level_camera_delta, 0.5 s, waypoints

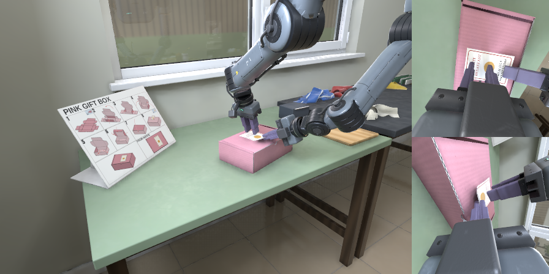R 213 350 853, -60 45 66, -30 -89 34, 0. L 161 337 901, 25 94 23, 67 0 -75, 28. Base. Camera 446, -2 37 93, 100 6 0

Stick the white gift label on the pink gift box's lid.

R500498501500500501512 L501519501500501500500 B500501500
